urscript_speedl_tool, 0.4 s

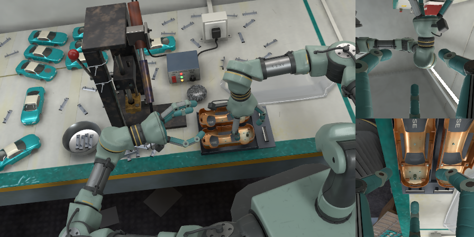R 93 1101 813, 6 100 0, 45 -3 89, 84, tips 0 -52 147, 42 24 146, -42 24 146. L -57 928 723, 95 0 32, -27 50 82, 90, tips 0 54 147, 46 -26 146, -46 -26 146. Base. Camera 1192, -9 79 61, 99 11 0

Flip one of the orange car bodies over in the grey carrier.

speedl(in_tool([0.002, -0.002, 0.018, 0.00, 0.00, 0.00]), a=5) # right
rq_move(100) # right
set_thumb([0.000, 0.000, 0.000]) # right
set_index([0.000, 0.000, 0.000]) # right
set_middle([0.000, 0.000, 0.000]) # right
speedl(in_tool([0.000, 0.000, 0.000, 0.00, 0.00, 0.00]), a=5) # left
rq_move(88) # left
set_thumb([0.000, 0.000, 0.000]) # left
set_index([0.000, 0.000, 0.000]) # left
set_middle([0.000, 0.000, 0.000]) # left
set_base([0.000, 0.000, 0.000])
